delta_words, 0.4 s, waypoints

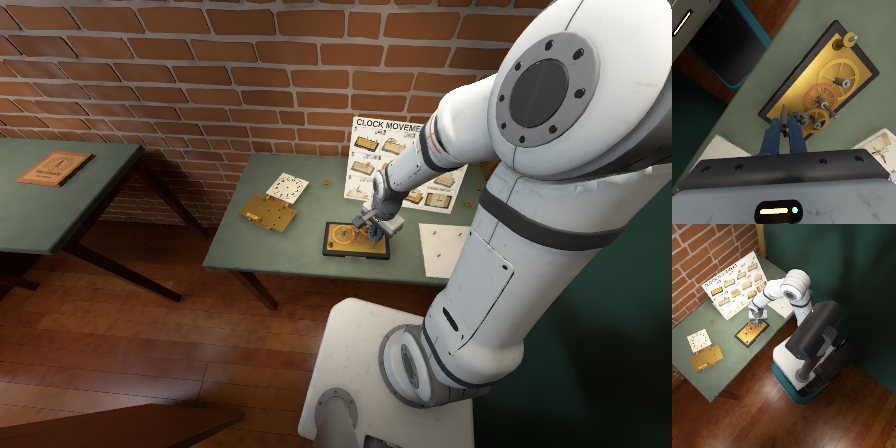R 125 591 354, 0 100 0, -65 0 76, 12. Base. Camera 708, 0 83 55, 100 0 0

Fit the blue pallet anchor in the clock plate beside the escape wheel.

R down 7 close 12
